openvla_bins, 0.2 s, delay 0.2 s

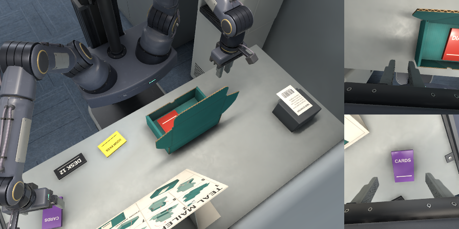R -384 279 798, 0 48 87, -99 15 -9, 96. L 179 -152 940, 0 49 87, -83 49 -28, 26. Base. Camera 1689, 1 -48 -88

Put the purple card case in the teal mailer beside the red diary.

125 142 153 128 128 128 172 128 128 128 128 128 128 60 128 128 128
